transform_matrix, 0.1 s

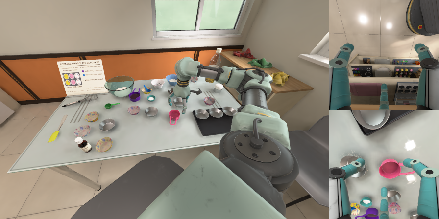R 404 -443 88, 0 0 -100, -6 100 0, 97, tips 0 -57 146, 49 28 146, -49 28 147. L 67 622 140, 0 0 -100, -1 -100 0, 142, tips 0 82 147, 71 -41 147, -71 -41 147. Base. Head -40 45. Camera 84 -52 547, 54 -46 -70, -64 -77 0
right matrix: -0.998 -0.061 -0.003 0.404 -0.061 0.998 -0.001 -0.443 0.003 -0.001 -1.000 0.088; gripper: 0.097; thumb: 0.000 -0.057 0.146; index: 0.049 0.028 0.146; middle: -0.049 0.028 0.147
left matrix: 1.000 -0.007 0.000 0.067 -0.007 -1.000 0.002 0.622 0.000 -0.002 -1.000 0.140; gripper: 0.142; thumb: 0.000 0.082 0.147; index: 0.071 -0.041 0.147; middle: -0.071 -0.041 0.147
base: 0.000 0.000 0.000
head: -0.698 0.781

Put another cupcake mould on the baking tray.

right matrix: -0.999 0.035 -0.001 0.447 0.035 0.999 0.002 -0.400 0.001 0.002 -1.000 0.088; gripper: 0.098; thumb: 0.000 -0.058 0.146; index: 0.049 0.029 0.146; middle: -0.049 0.029 0.147
left matrix: 1.000 -0.007 0.001 0.067 -0.007 -1.000 0.002 0.622 0.001 -0.002 -1.000 0.140
head: -0.697 0.780
